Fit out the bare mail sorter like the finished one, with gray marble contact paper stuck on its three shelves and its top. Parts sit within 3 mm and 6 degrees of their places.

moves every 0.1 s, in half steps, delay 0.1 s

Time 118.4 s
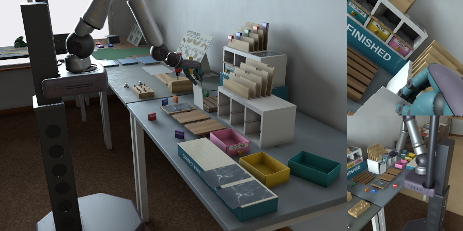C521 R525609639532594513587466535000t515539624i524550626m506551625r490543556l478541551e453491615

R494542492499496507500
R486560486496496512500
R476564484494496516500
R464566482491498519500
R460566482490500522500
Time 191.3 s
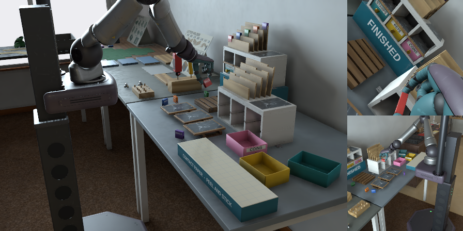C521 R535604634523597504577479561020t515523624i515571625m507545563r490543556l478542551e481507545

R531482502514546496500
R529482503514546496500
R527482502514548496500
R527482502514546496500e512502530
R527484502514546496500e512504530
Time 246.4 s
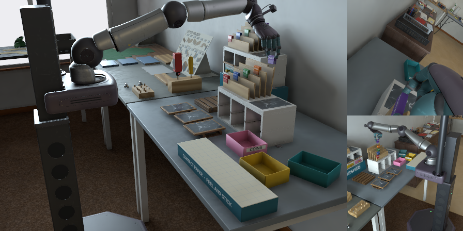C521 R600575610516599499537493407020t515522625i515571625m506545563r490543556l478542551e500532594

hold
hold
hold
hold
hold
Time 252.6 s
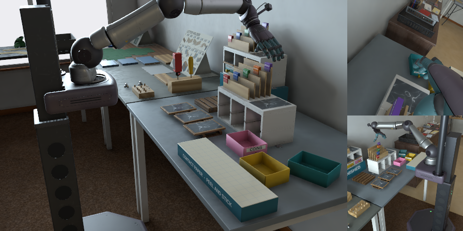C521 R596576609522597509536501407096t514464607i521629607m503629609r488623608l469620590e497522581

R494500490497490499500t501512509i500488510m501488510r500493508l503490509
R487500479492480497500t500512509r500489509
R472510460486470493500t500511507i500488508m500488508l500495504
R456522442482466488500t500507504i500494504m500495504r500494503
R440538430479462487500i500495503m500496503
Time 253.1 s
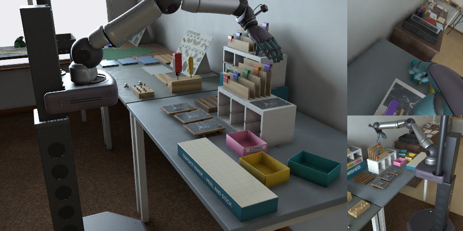C521 R594576605524597507546495411096t515477616i521616618m504616620r488617616l472611597e495518576

R428548422479460487500t500502502i500501500m499500500
R419556419479458491500t500501500i500495502m500496501r500499501
R414560419481456495500t500494497i500499500m500499500
R411564422485456500500t500501500
R411564422486456504500t500511504i500495502m500497501
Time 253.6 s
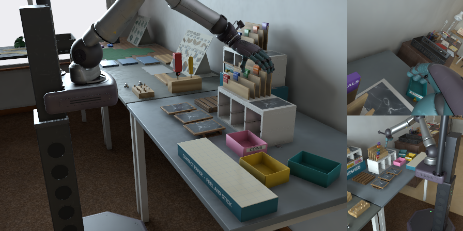C521 R579586588531595501569478431096t515478618i521611620m504613621r488614618l472611597e482503560

R415564427490454506500t500504502i500501500m500501500e438466439
R423562430493454509500t500505502i500499501m500498501
R432562435496454512500t500495499i500504499m500502500
R438562439500454515500t500497499
R446560444504454516500
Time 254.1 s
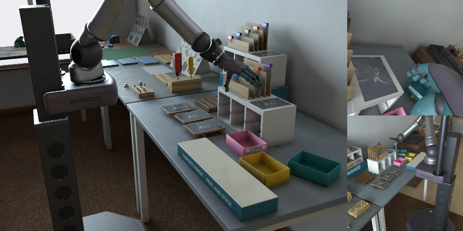C521 R563599573525597504589479459096t515483620i521612621m504612622r488614618l472611597e470497547

R454558448506456515500
R465558452509456516500
R471558456511456515500
R479560461512456514500
R487562464514458514500
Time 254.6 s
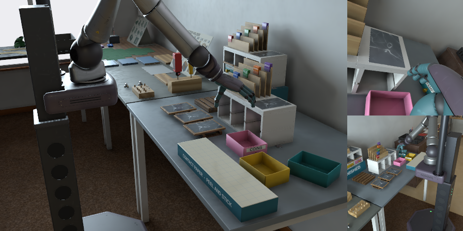C521 R555611563510598515599491490096t515481619i521613620m504613622r488614618l472611597e465500535

R493564468516458513500
R499566472518458512500
R501570476518458512500e548550495
R504572479517458510500e550562490
R503568486514464507500e544562486
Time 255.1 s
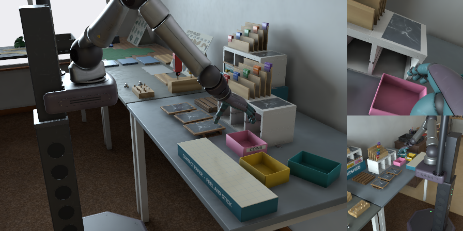C521 R554625557494596527598500521096t515481619i521613620m504613622r488614618l472611597e472509531

R501560493512472502500e532556482
R498540496506484500500e516534487
Re505512496
R498506501500498500500
R498500501
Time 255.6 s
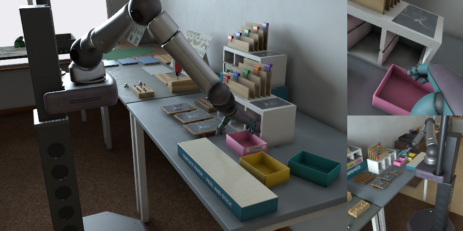C521 R554634556488594532593500536096t515481619i521613620m504613622r488614618l472611597e479521527

hold
hold
R516494491502500499500
R534490482501502497500
R555492471
R565498469501504497500
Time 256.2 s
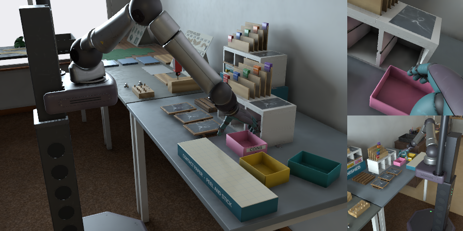C521 R556633555488594532593500536096t515481619i521613620m504613622r488614618l472611597e480522528

R563504480500502500500
R552508494499502503500
R532508504
hold
hold
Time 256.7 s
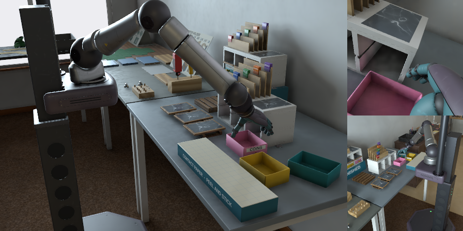C521 R568634551488594533594500535096t515481619i521611621m504613622r488614618l472611597e486528532

R498500501
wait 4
R499500503
hold
hold
R499522503
R499542503
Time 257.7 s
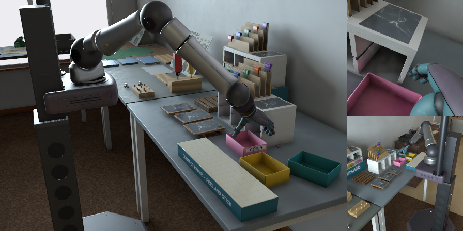C521 R569634551488594532594500534096t515481619i521613620m504613622r488614618l472611597e487528532

R499560503500502500500
R498562501
R496560502
R498554501
R498536501
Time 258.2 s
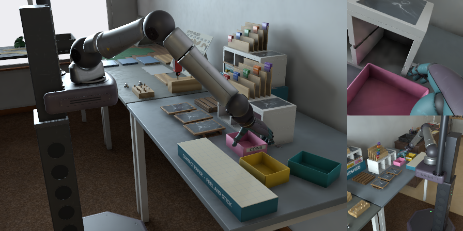C521 R569644552488594533594501534096t515481619i521613620m504613622r488614618l472611597e489536530

R498520501
hold
hold
hold
Rt500504503i500493504m500494503r500495503l500495504
Rt500505503
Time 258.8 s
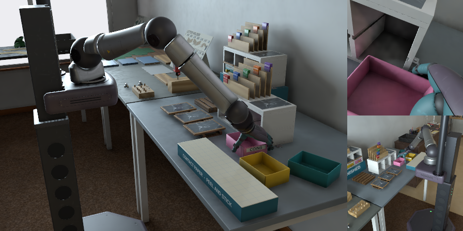C521 R569649552488594532594500533096t515481619i521613620m504613622r488614618l472611597e490540529

Rt500502501m500494503r500495503
Rt500502500i500496501m500495501r500495502l501494504
Rm500495501r500495501
Rm500495500r500495500
Rm500495500r500495500l500497502
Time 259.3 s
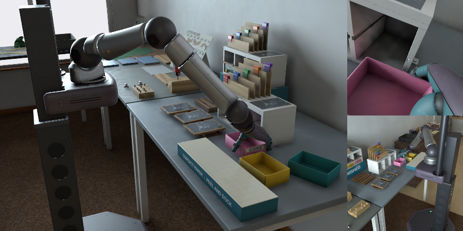C521 R569649551488594533594500533096t515480619i521611622m504604625r488605622l472603603e490540529

Rm500495500r500495500l500497502
Rm500495500r500494500l500497502
Rm500495500r500495500l500496502
Rt500506502i500493503m500499500r500498500l500498501
Rt500518505i500488504m500497500r500498501
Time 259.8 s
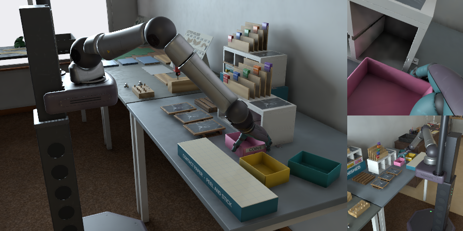C521 R569649551488594533594500533096t516479619i521610622m504598625r488598621l472597606e490540529

Rt500528506i499483505m500494500r500496501
Rt499530505i499481505m500491500r500495501
R496500502t498525504m500488500r500493501
R496482502t497523503i500481505
R496464502t496522503l500498501
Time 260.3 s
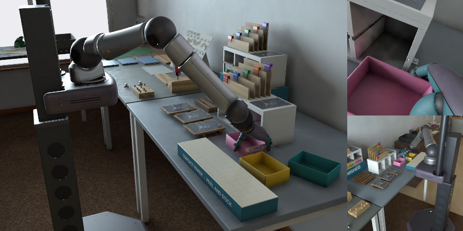C521 R569649551488594532594500533096t517488622i521608623m504600625r487600622l472598606e490539529

R496454502497508499500
R494458502496518500500
R490470502496530500500
R486480504496540502500t495522503l501499500
R482488503496546502500
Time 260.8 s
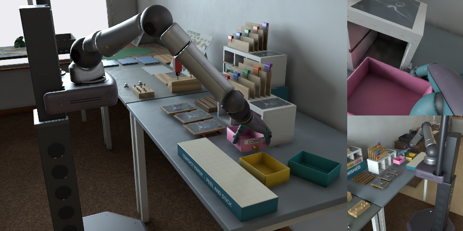C521 R569641552492595532597501522096t517488622i521608623m504600625r487600622l472597606e487531530

R479490507496548502500
R478490509496548502500
R479490511497548503500
R478490516499546503500t495521503i499482505m501487501r501492501l501501499
R477494518498548501500
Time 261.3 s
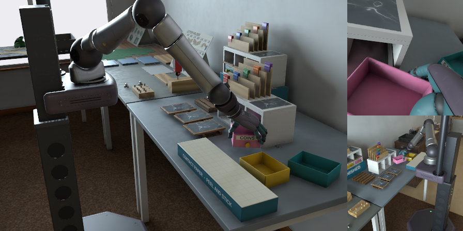C521 R565638553501595531599503487096t516488622i522608623m504600625r487600622l472596607e482524528

R476494521498548501500
R476496521497548499500e476512464
R475496523498548496500e485514474
R471498525498548496500e493514483
R470498526498548494500
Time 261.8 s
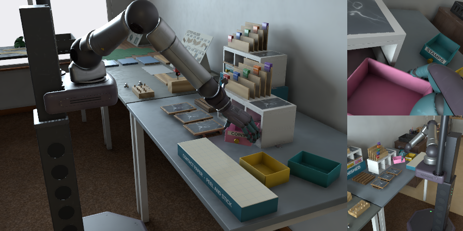C521 R561637557512595527588502453096t516487622i522609623m504600626r488600622l472596607e477526521

R468502526498548494500t494521503i498481505l502501499
R467504525499546492500
R464508524499546492500
R465510519500546489500e524518516
R465510519500546489500e527524519
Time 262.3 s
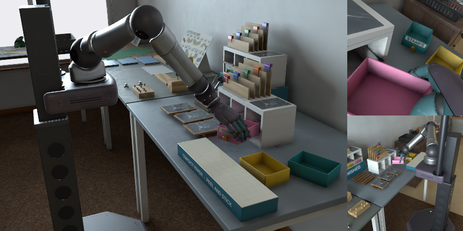C521 R555638562525595520567497426096t515487622i522608623m504601626r488601621l472596606e480530522

R468512516502546488500
R473512513504544490500t494520502i498480505
R480512510505536491500
R490508506506528493500i498481506m501484500r501490502
R494506502
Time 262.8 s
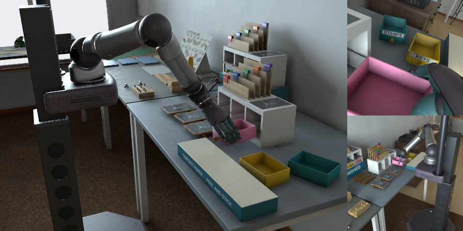C521 R550640565537592512541495409096t516488623i521610622m504602626r488603621l471596607e486537525

R498502501501508497500
hold
hold
Rt493518502i498477507l504502499
hold
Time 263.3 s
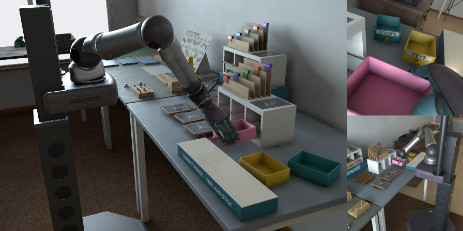C521 R550640565539591511536495407096t516488623i521613621m504603626r488603621l471596607e488539526

R501506502501500502500
R508512503503500503500t493518502i498476507l504499500
R513516505504500505500
R515514505
R516510506t494518502l503501500
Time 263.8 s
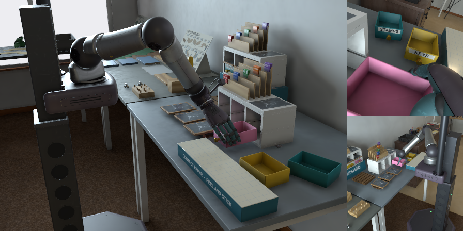C521 R552642565537592512536498407096t515488622i521612622m504602626r488603621l472597606e488540527

R520506507
R526504511e508508510
R535504516502500499500t495518502i498477507l504499500
R543506519501500497500
R552508520502500495500
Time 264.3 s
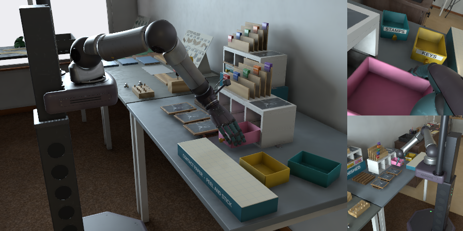C521 R557643567537592513536498407096t515488622i522613621m504602626r488603621l472596606e490542528

R555510523501500493500
R557512522503500492500
R550512520
R539512516502500495500i498474507m500484500l504502499
R524510512
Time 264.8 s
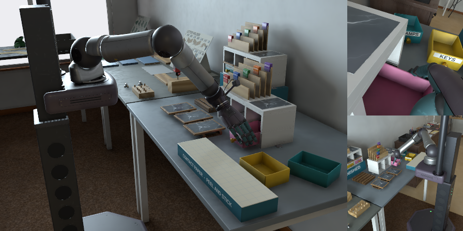C521 R569645572540590514536499407096t516487622i522613621m504602626r488603621l472596607e495547534

hold
Rt495518502m501485500l504499500
R500502500
R500502500
Ri497473508l504501499
Rt496513502i498480506m501489500r500493502l503501500
